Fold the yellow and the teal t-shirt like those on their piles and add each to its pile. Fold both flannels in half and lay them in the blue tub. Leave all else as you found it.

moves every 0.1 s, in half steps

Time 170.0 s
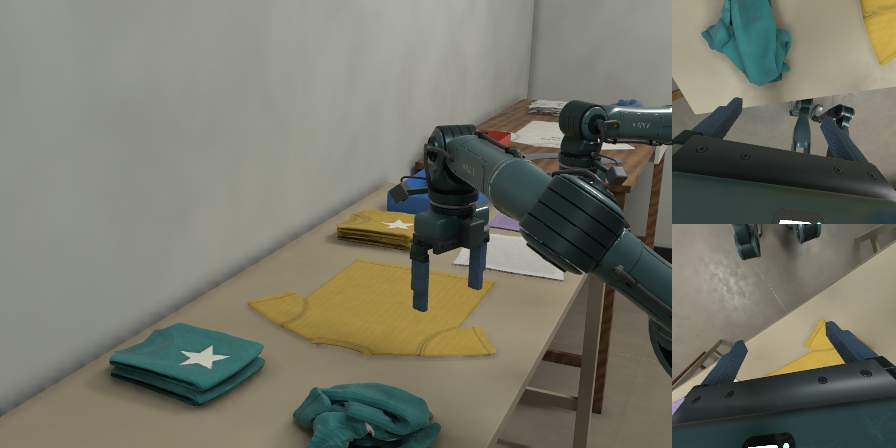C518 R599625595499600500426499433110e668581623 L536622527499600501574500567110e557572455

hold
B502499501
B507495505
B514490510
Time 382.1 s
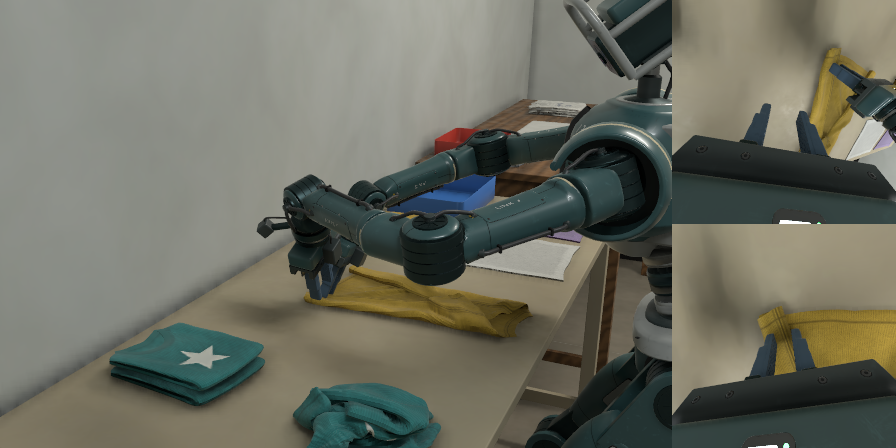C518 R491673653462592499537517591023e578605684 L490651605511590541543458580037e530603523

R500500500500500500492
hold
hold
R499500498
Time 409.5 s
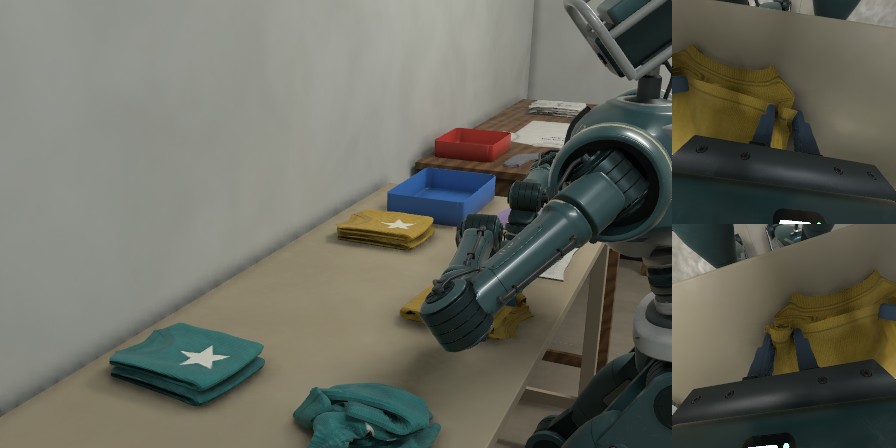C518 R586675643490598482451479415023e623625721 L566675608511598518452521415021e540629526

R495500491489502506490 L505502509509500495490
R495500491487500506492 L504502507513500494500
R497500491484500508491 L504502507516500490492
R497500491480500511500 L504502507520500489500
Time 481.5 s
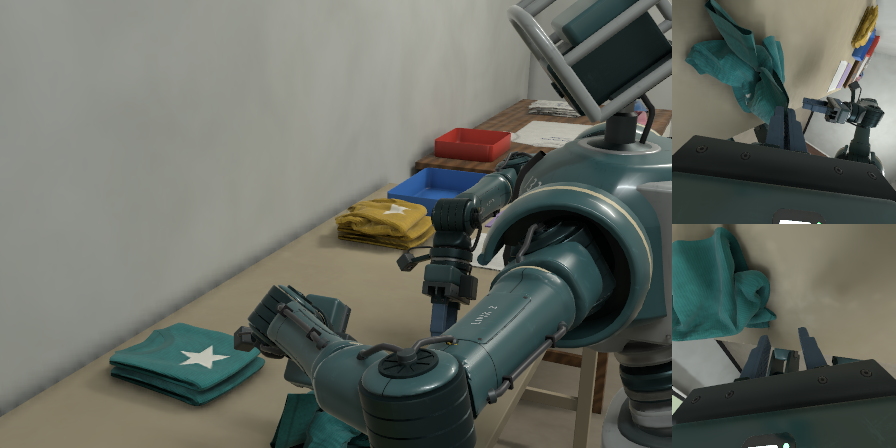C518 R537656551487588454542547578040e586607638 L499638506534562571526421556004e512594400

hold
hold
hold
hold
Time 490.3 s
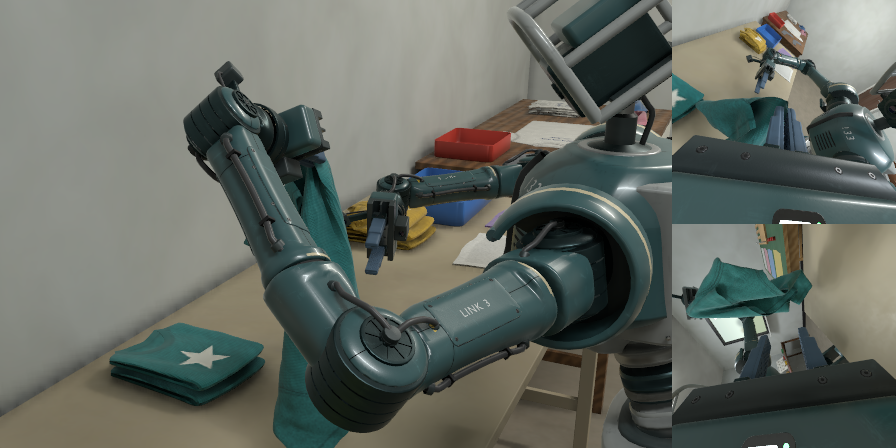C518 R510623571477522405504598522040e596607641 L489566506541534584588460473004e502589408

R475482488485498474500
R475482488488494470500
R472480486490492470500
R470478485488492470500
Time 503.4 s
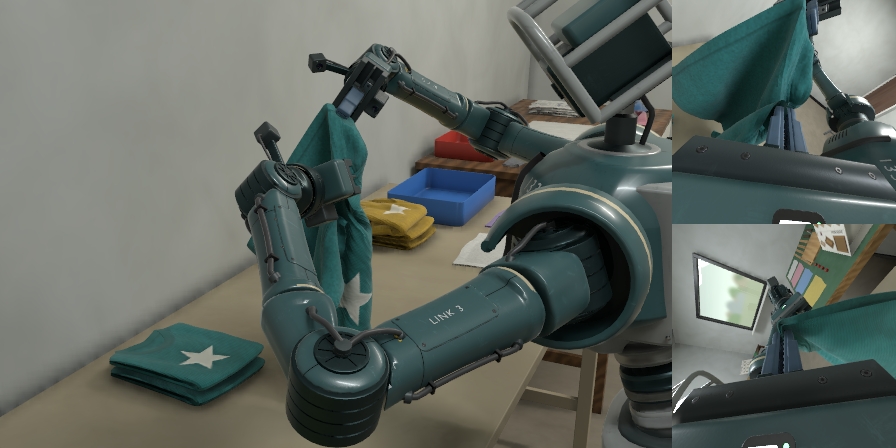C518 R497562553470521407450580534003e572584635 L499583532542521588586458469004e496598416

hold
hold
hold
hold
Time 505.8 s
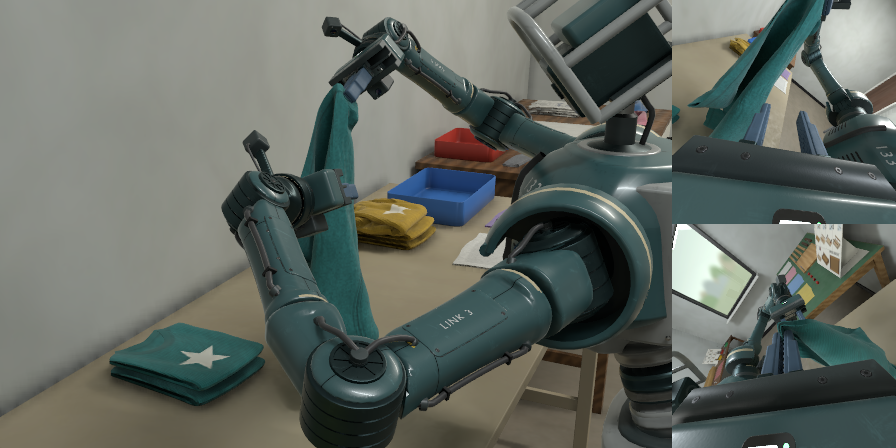C518 R499555556467530411430555545003e572579635 L496585526543521588585458468038e500598412

R510474509518496528500 L486514473
R508472510518494528500 L486516473
R508472510519494525500 L486520473499500498500
R510470511520492523500 L486526471499500496500
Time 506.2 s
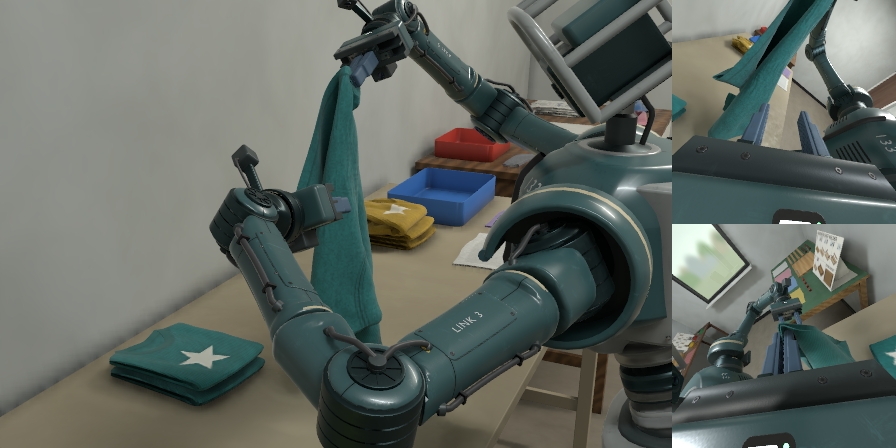C518 R501549558464536414419534548003e572575635 L493589520543521588585458468041e504598408

R512470511520492523500 L486534471496500495500
R511470509520492523500 L486542471496498495500
R509472508520492521500 L486548473498498494500e521490480
R509472508519492519500 L486550473498498494500
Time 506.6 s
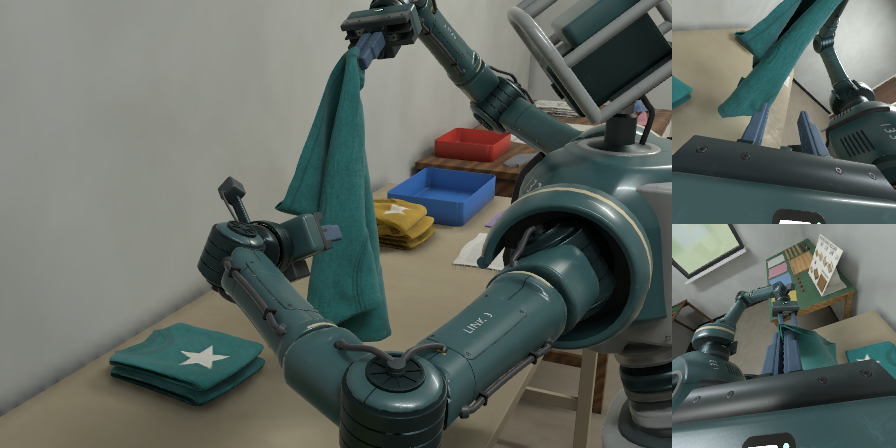C518 R504543560463543418412513546003e572570633 L490598514543521588584454470041e508597403

R507474508516494516500 L487546475496500495500
R507478508513496514500 L488540479497500497500
R506486504509496508500 L494524487
R503496501503498503500
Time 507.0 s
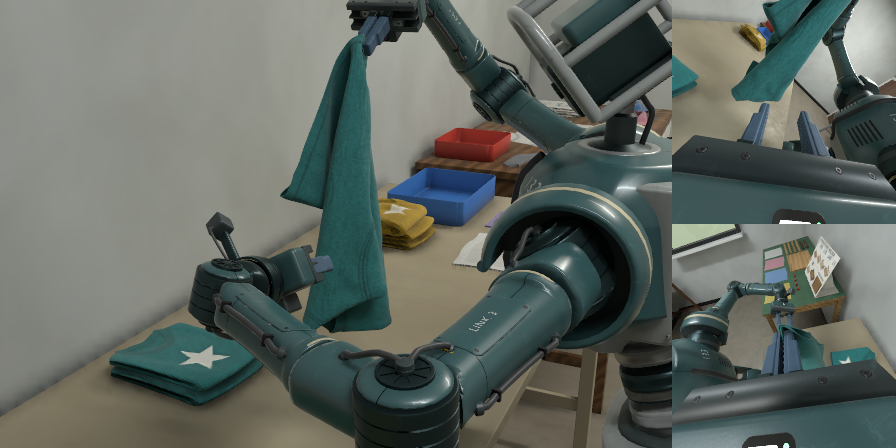C518 R505538562462547421410500544003e571566631 L488606509543521588583452471041e510597402

hold
hold
hold
hold
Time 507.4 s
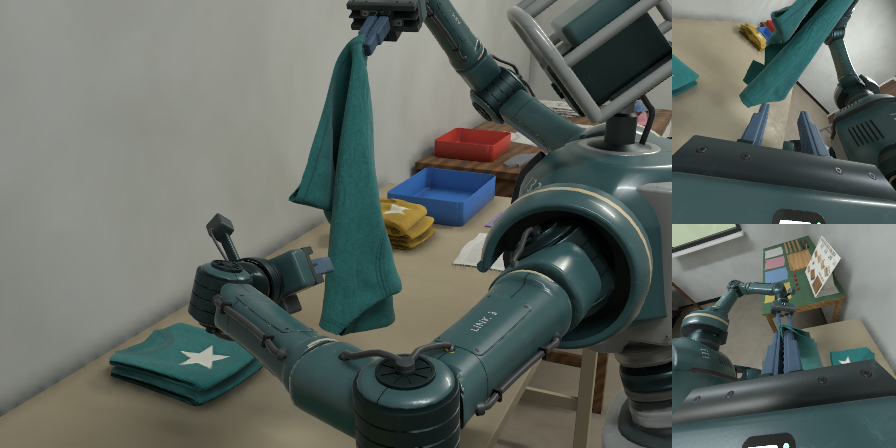C518 R505538562462547421410500543003e571566632 L488606509543521588583452471041e510597402

hold
hold
hold
hold
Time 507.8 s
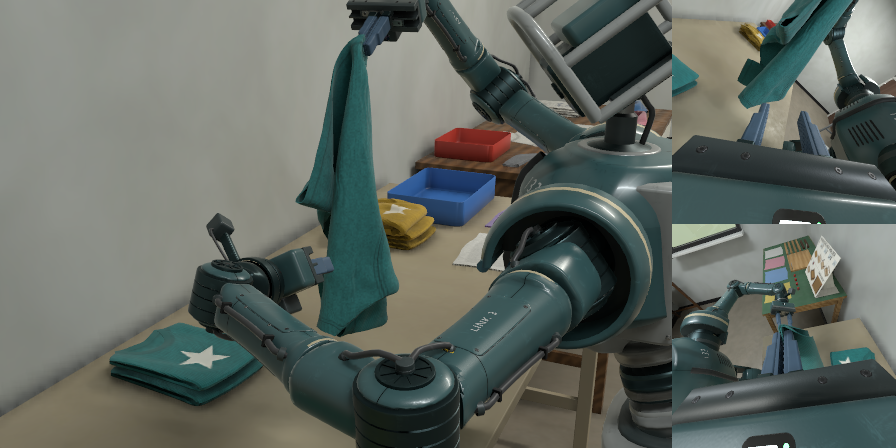C518 R505538562462547421410500543003e571566632 L488606509543521588583452471041e510597402

hold
hold
hold
hold
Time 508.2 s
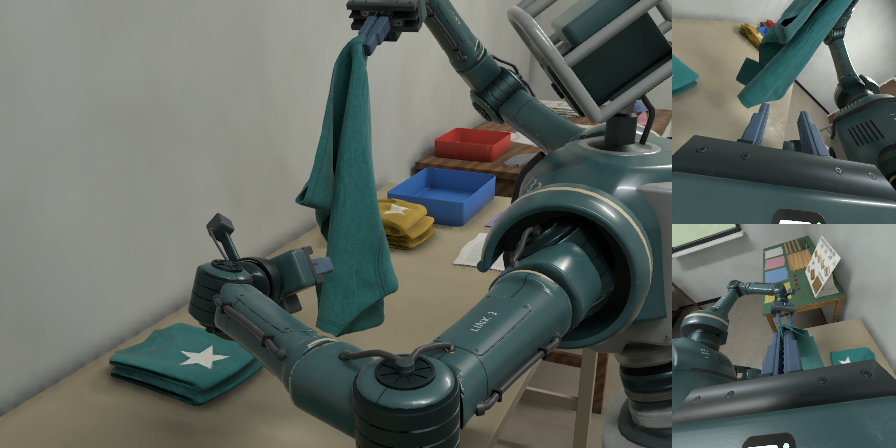C518 R505538562462547421410500544003e571566632 L488606509543521588583452471041e510597402

hold
hold
hold
hold
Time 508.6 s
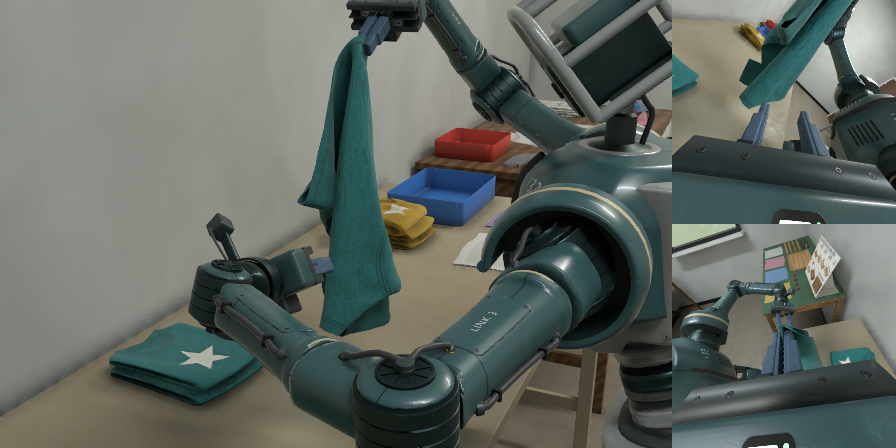C518 R505538562462547421410500544003e571566632 L488606509543521588583452471041e510597402

hold
hold
hold
hold
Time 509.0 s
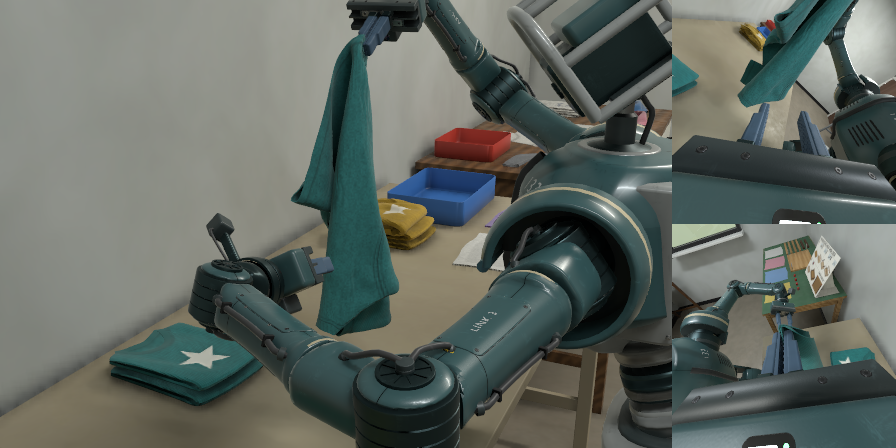C518 R505538562462547421410500544003e571566632 L488606509543521588583452471041e510597402

hold
hold
hold
hold
hold
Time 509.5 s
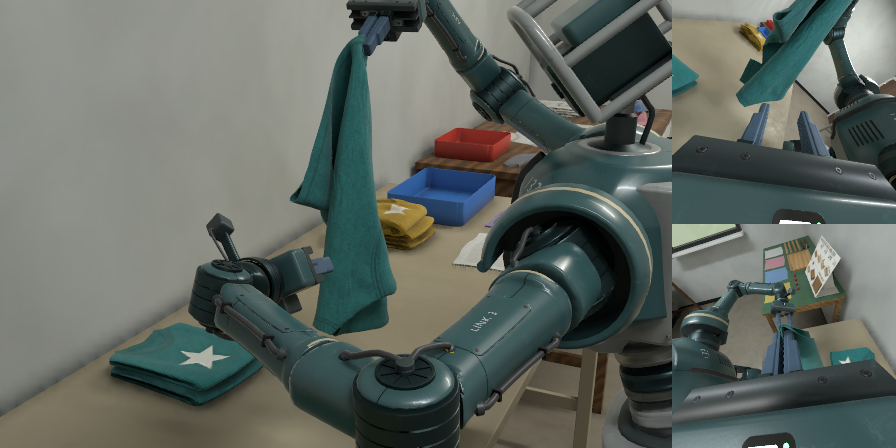C518 R505538562462547421410500544003e571566632 L488606509543521588583452471041e510597402

hold
hold
hold
hold
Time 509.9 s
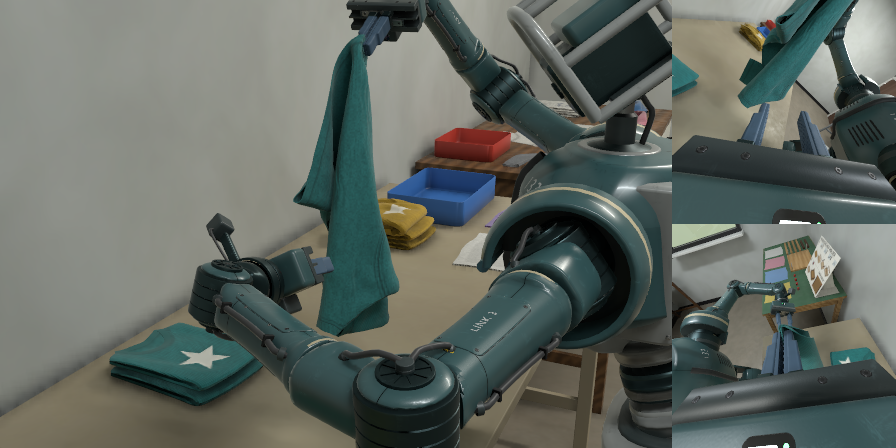C518 R505538562462547421410500544003e571566632 L488606509543521588583452471041e510597402

hold
hold
hold
hold
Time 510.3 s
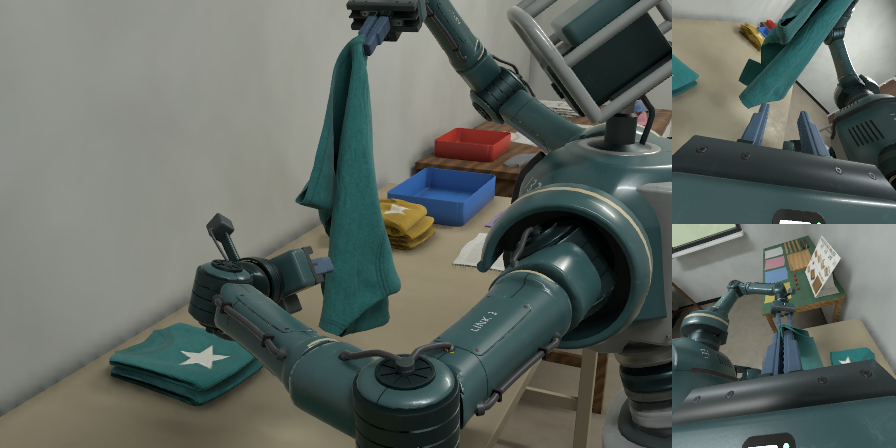C518 R505538562462547421410500544003e571566632 L488606509543521588583452471041e510597402

hold
hold
hold
hold
hold
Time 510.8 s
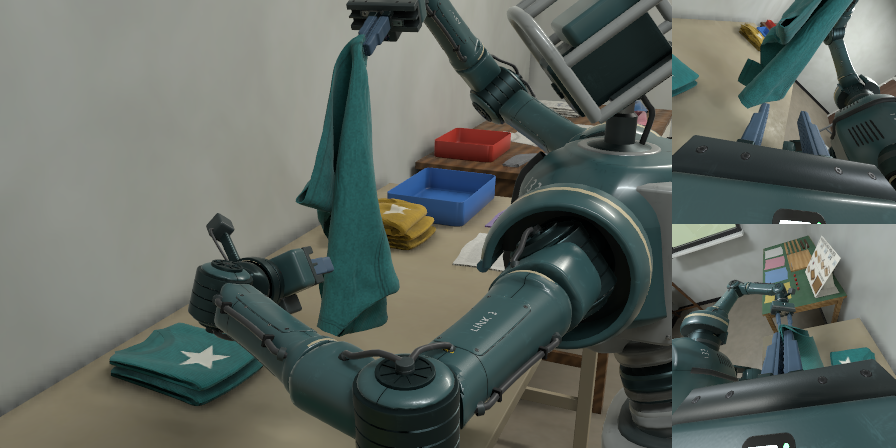C518 R505538562462547421410500544003e571566632 L488606509543521588583452471041e510597402

hold
hold
hold
hold
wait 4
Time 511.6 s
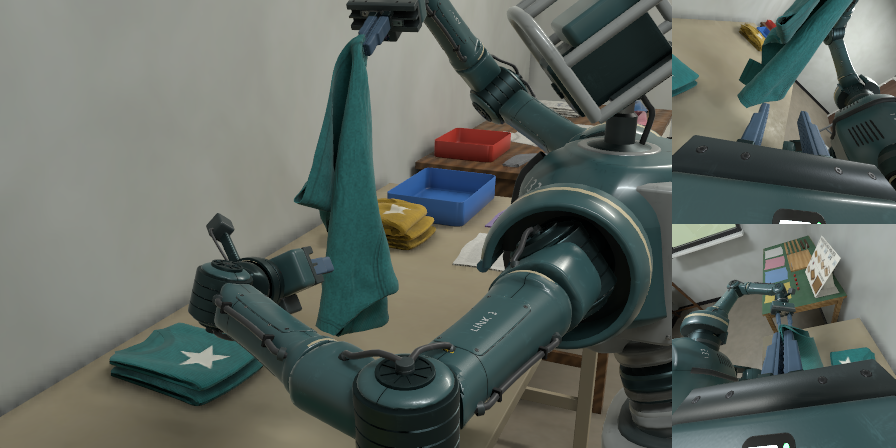C518 R505538562462547421410500544003e571566632 L488606509543521588583452471041e510597402

hold
hold
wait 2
L489498506509502501500
L480496511516502503500
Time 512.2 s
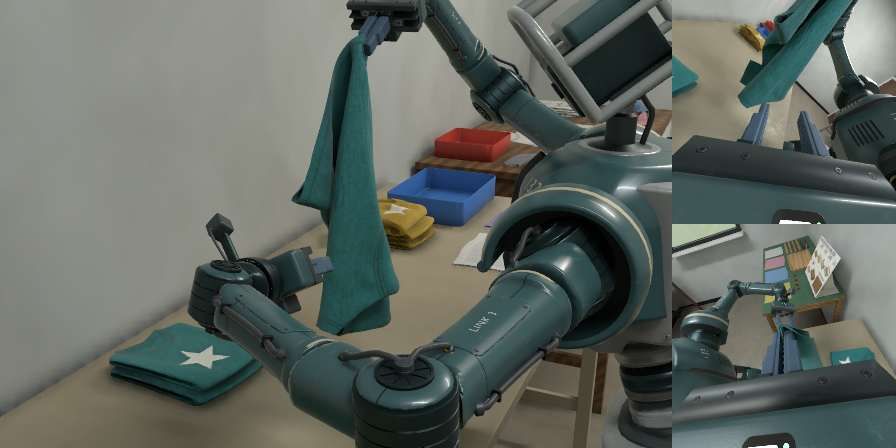C518 R505538562462547421410500543003e571566632 L487605509543519588583453470041e510597402

L476496517521504505500
L477496519522504507500
L475494519524504509500e482542527
L476494521526504508500e482552534
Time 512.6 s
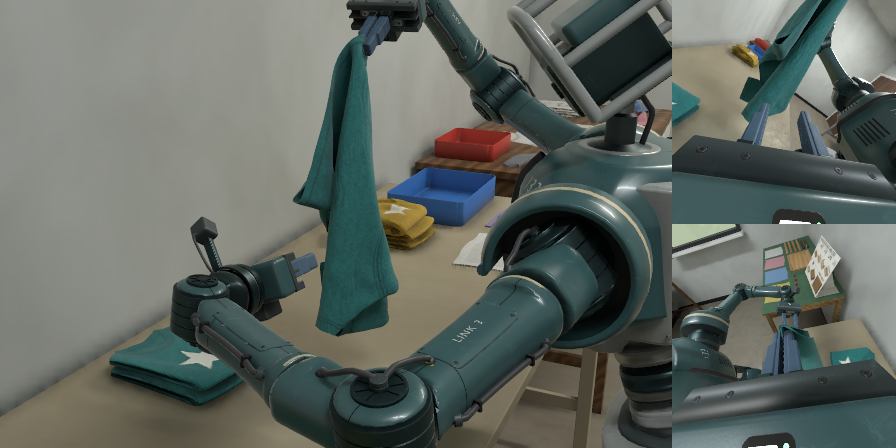C518 R505538562462547421410500544003e571566632 L482604513545507589584463460041e506604407

L477494520528504507500e483556537
L480494522529504509500e485556541
L483494523527504510500e488558544
L483492525527502512500e491558548
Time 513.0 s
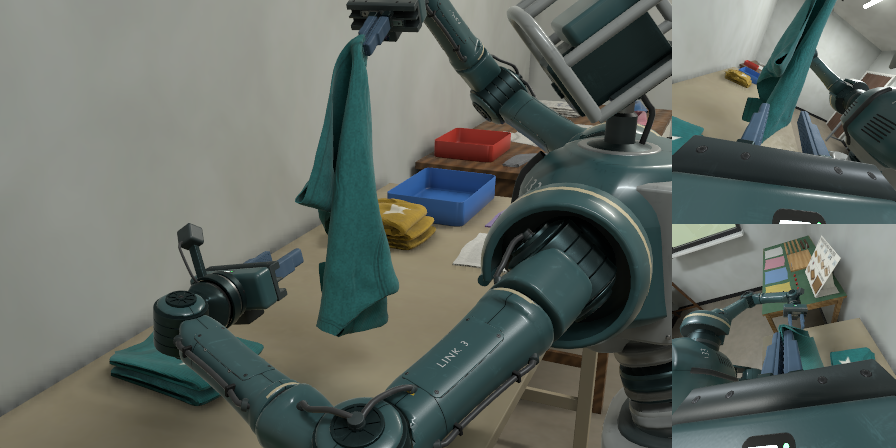C518 R505538562462547421410500544003e571566632 L477603518549493587584478451041e502616416

L486490526529498511500e495558548
L489490529529496511500e500556549
L492488532529496511500e499554553
L495484534527496512500e501550557
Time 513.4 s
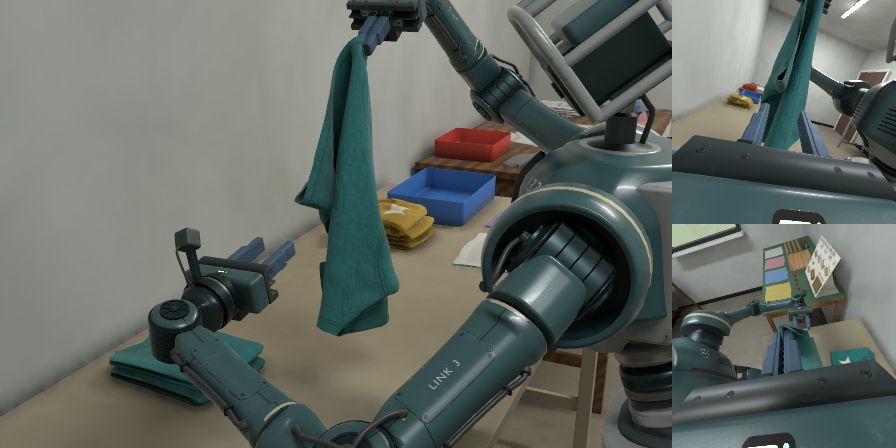C518 R505538562462547421410500544003e571566632 L475601524549478585586496450041e502628427

L499484534527496510500e504550562
L502484535525498511500e506546566
R500500500 L503484533523498511500e505540564
L503484533522496509500e509536563
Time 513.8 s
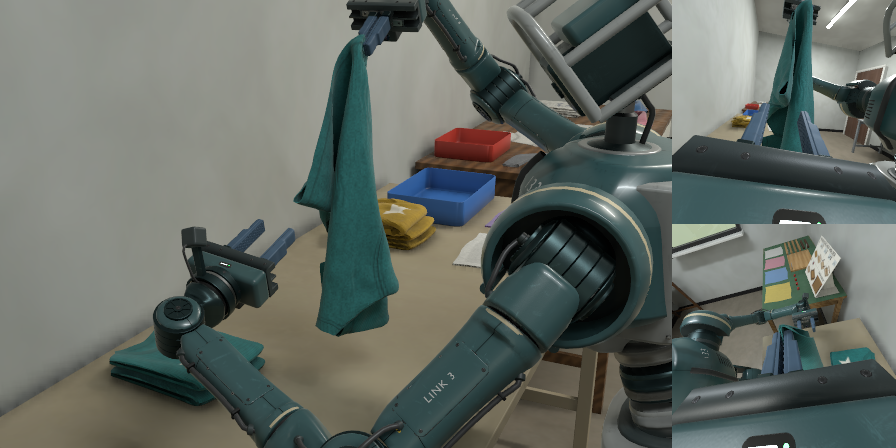C518 R505538562462547421410500544003e571566632 L475598532550467580587513452041e502638441

L504486530522496507500e511534562
L507488527517498507500e511528557
L503492516510498505500
L502496506
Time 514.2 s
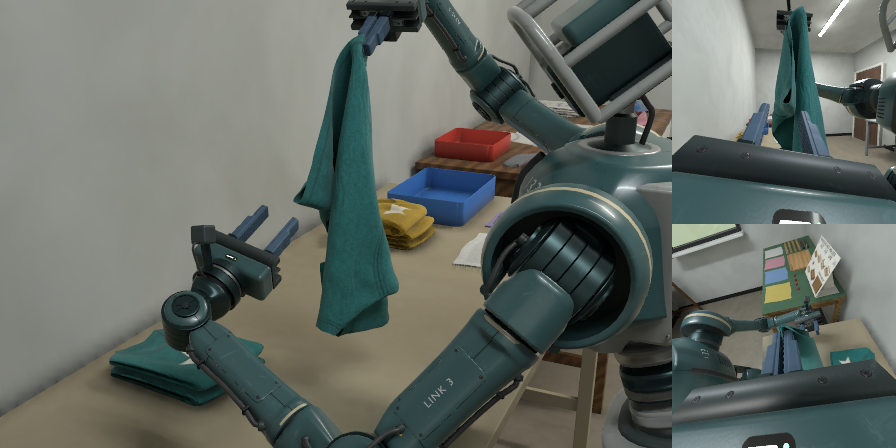C518 R505538562462547421410500544003e571566632 L476595537550460577587523456041e504644452

hold
hold
hold
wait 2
L507496508
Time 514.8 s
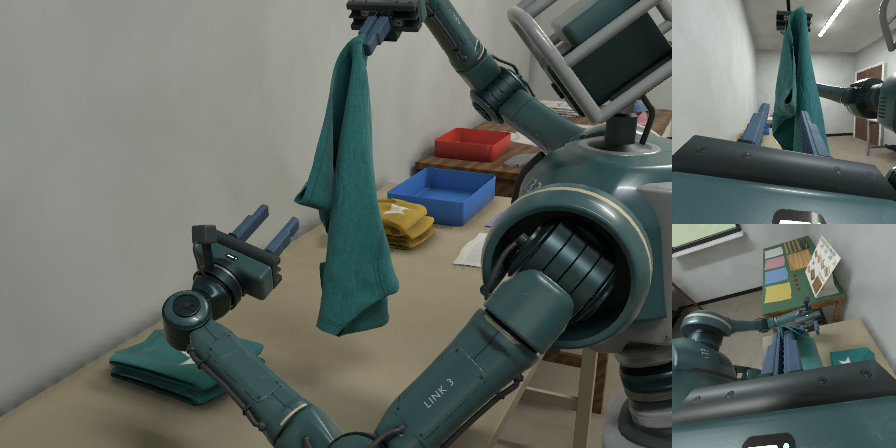C518 R505538562462547421410500543003e571566632 L476595537550460577587523456041e504644452

L514492516500502500500
L520490523
L522488526500500500497
L522486526
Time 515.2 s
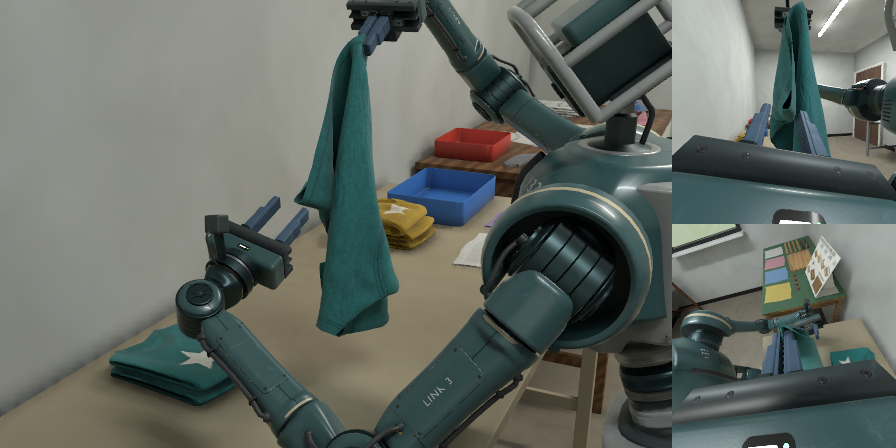C518 R505538562462547421410500544003e571566632 L480593543550460577586523455038e505644454

L519486525
L517488524
L514488523
L506492513
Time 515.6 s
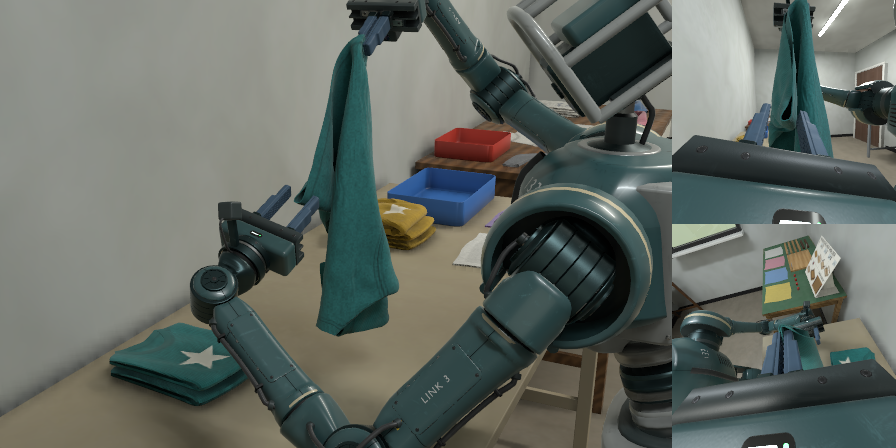C518 R505538562462547421410500544003e571566632 L484590548550460577586523455038e504644457

hold
L500500500
hold
L500500500500500500491
hold
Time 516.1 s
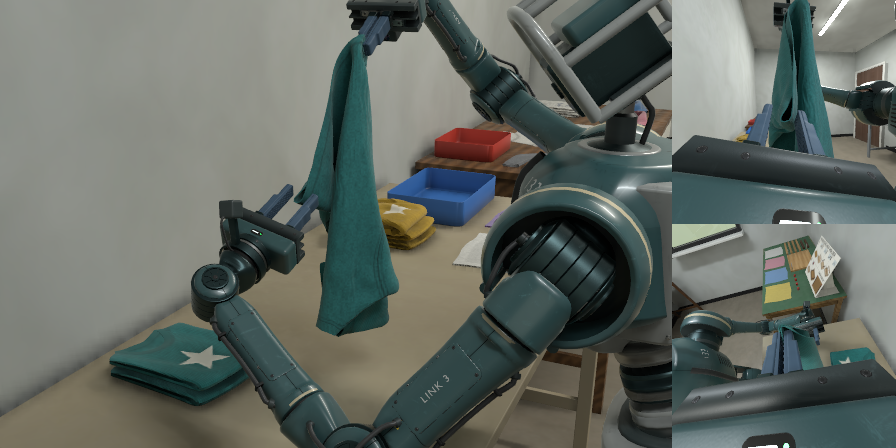C518 R505538562462547421410500544003e571566632 L484590548550460577586523455029e504644457

L500500500500500500489
hold
L501500502500500500493
hold
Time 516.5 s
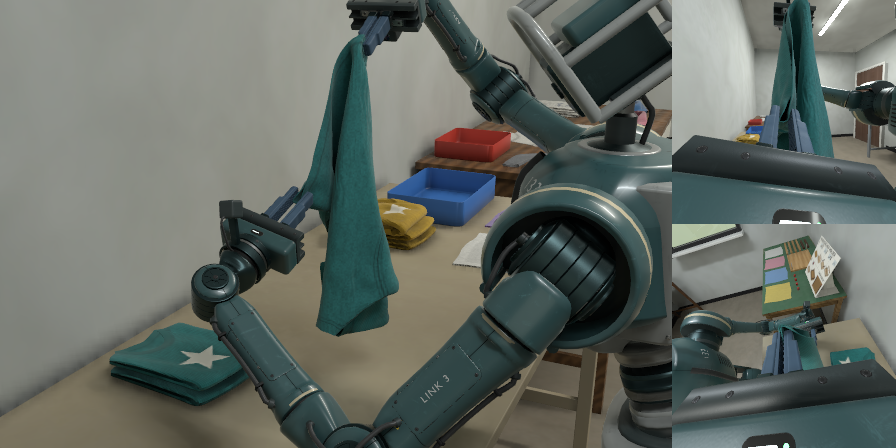C518 R505538562462547421410500544003e571566632 L484590548550460577586523455014e504644457

L501498502502500499494
hold
L500500500500500500495
L502500499
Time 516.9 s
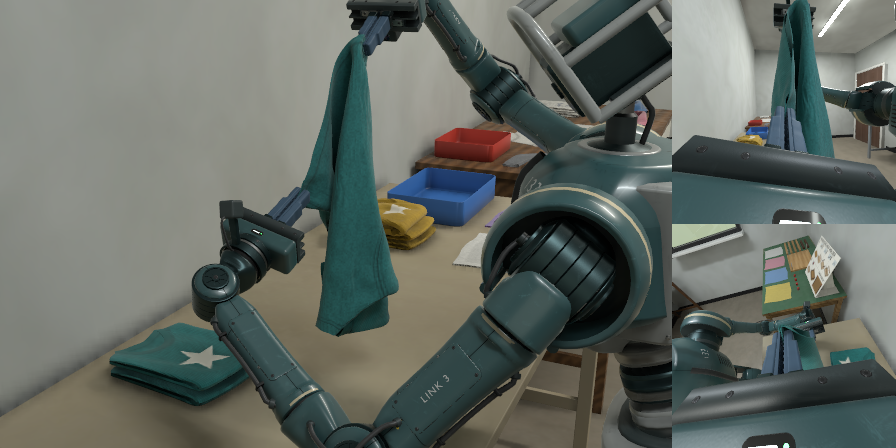C518 R505538562462547421410500544003e571566632 L484590548550459576587523455002e504645458

hold
hold
hold
hold
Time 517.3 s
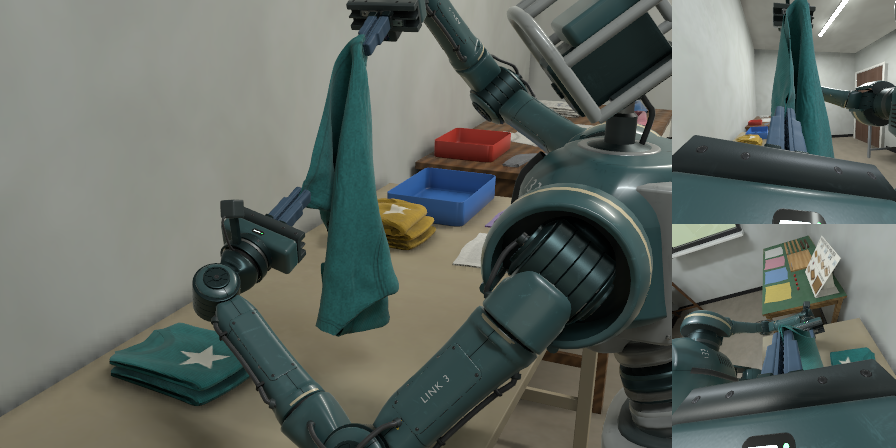C518 R505538562462547421410500544003e571566632 L484590548550459576587523455002e505645458

hold
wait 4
R504500501 L497494484491500499500
R507502502502500499500 L493486468482500498500e484476453
R511504501 L492480458477500495500e479468439
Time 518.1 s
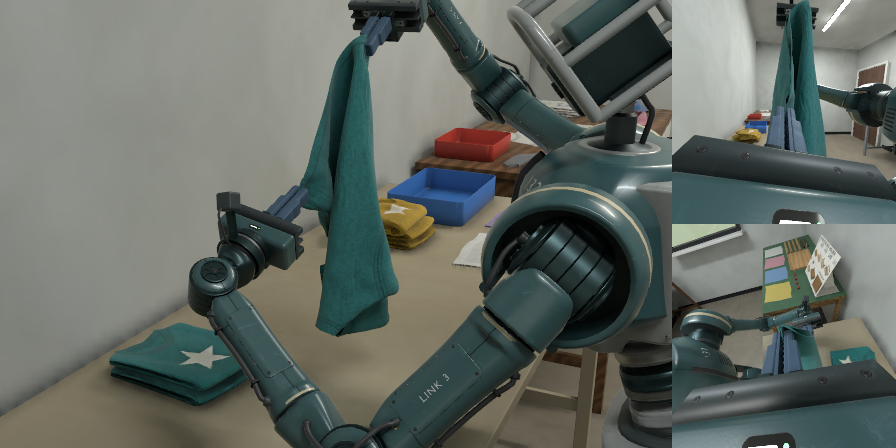C518 R506538562462548421410500544003e572566632 L483588544549465580587518454002e503642453

R513506502 L493478456475500494500e481464439
R514508504 L495476453472500493500e483460438
R513508502502500499500 L496470451473500495500e483452438
R513510500 L498466450472500497500
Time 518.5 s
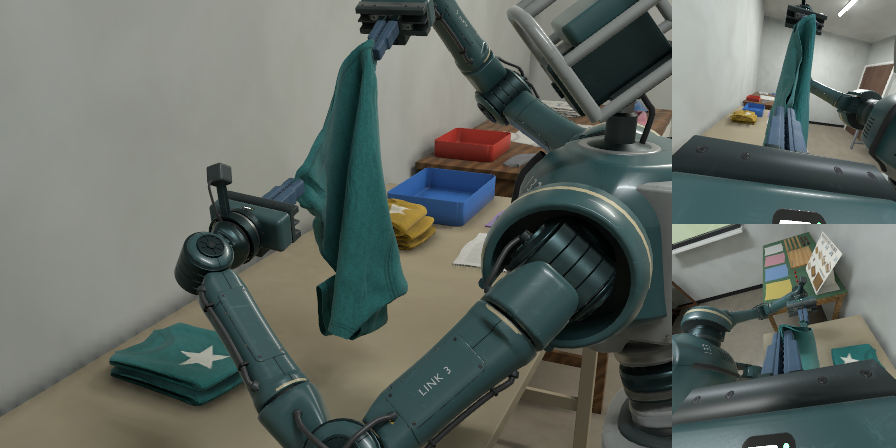C518 R509540562462549421410500544003e574567633 L482582533548480586588504452002e499634440

R513510500 L500464449472498503500
R515510501 L504460450470496510500
R517510500502500499500 L508456449468496513500
R516512497 L510450448469496515500
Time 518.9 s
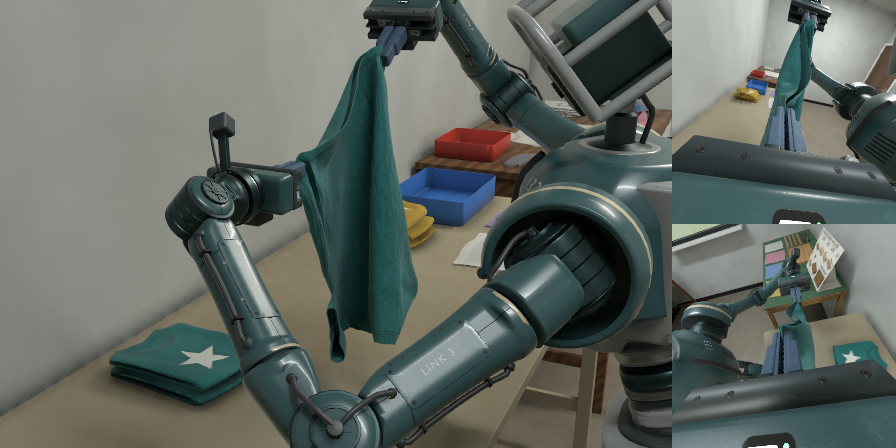C518 R512542562462549422410500544003e576568635 L483573522546503589589500454002e496619428

R516512497 L510448450472496516500
R516512499502498499500 L513450453472496516500
R518510498 L517450456471498514500
R518510498504500499500 L518450460471500514500
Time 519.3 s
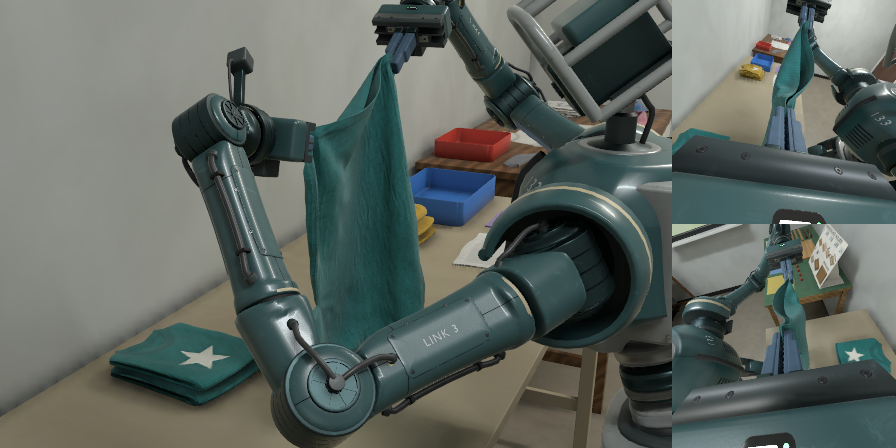C518 R516545561463550422410500543003e578570636 L486562512542527587590500456002e493604423

R518510498e519498506 L519454464473500514500
R518510498502500499500 L520456466475500513500
R518510498502500499500 L521458468476500510500
R516510499504500499500 L522460471478500510500
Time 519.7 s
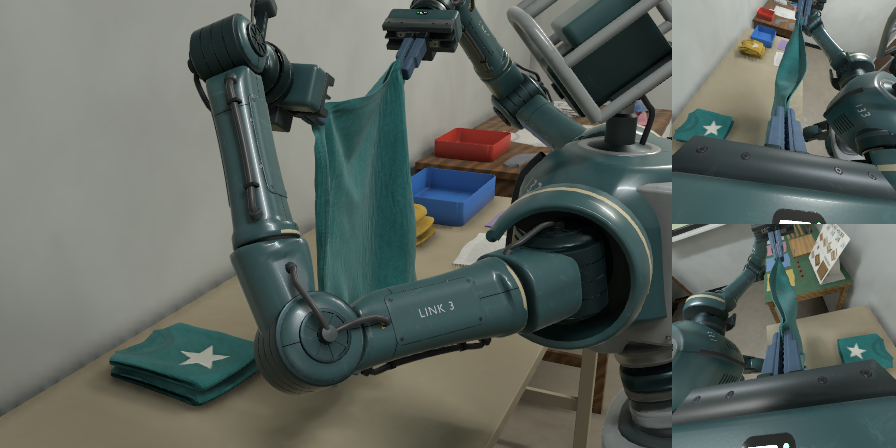C518 R520547561463552423410500544003e582570637 L491552505539546580590500456002e490592425

R515508499 L521464476482500510500
R508504499 L512478485489500506500
R502502499
hold
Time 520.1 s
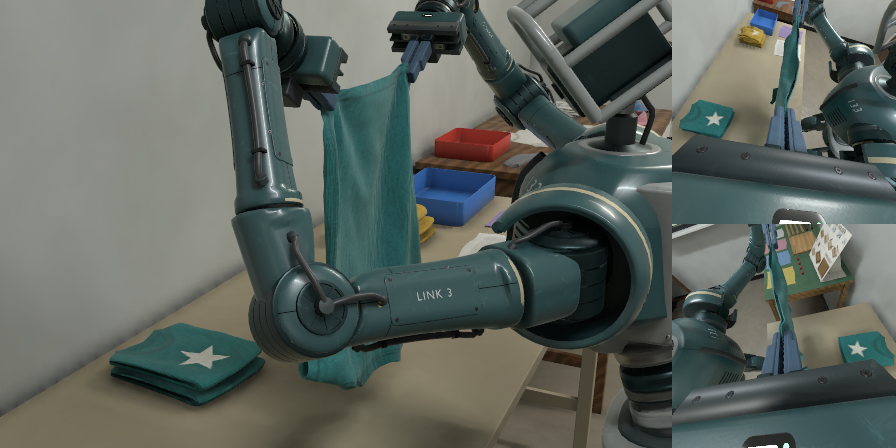C518 R521548561463553424410500544003e583570638 L493548502537553576590500456002e488585428

L501502502500500500500
hold
L500500500
hold
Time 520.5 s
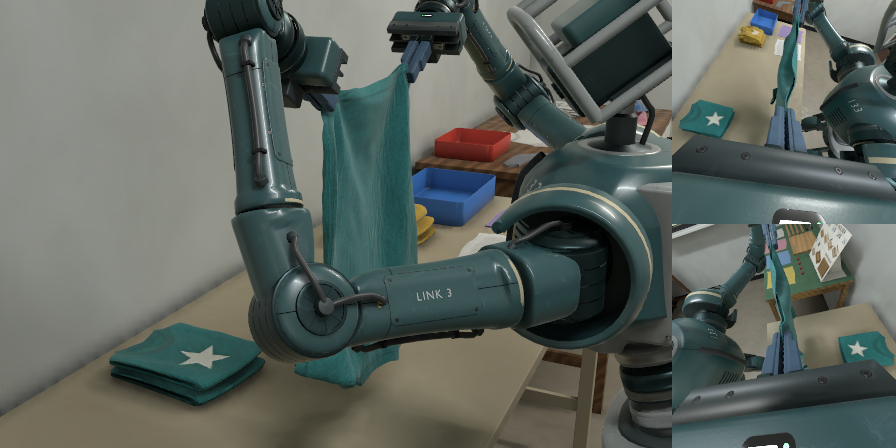C518 R521548561463553424410500544003e583570638 L493548502537553576590501456002e488585428

hold
hold
hold
hold
